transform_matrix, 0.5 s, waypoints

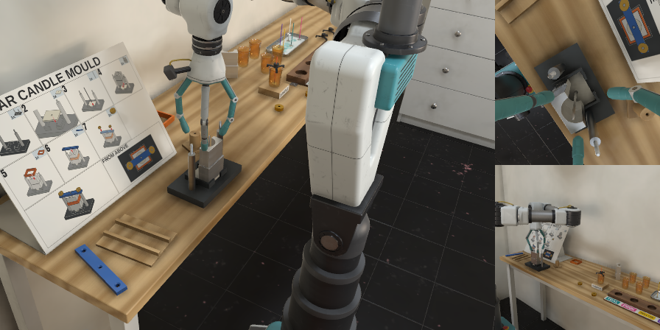R 361 -86 130, 1 0 -100, 50 -86 0, 76, tips 0 -41 200, 43 25 200, -36 22 200. Base. Camera -131 678 718, 36 -72 -59, -87 -49 6
matrix: 0.863 0.505 0.006 0.361 0.505 -0.863 -0.001 -0.086 0.004 0.004 -1.000 0.130; gripper: 0.076; thumb: 0.000 -0.041 0.200; index: 0.043 0.025 0.200; middle: -0.036 0.022 0.200
base: 0.000 0.000 0.000

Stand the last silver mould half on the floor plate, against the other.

matrix: 0.994 0.105 0.004 0.398 0.105 -0.994 0.000 -0.160 0.004 0.001 -1.000 0.165; gripper: 0.088; thumb: 0.000 -0.049 0.200; index: 0.045 0.026 0.200; middle: -0.042 0.025 0.200
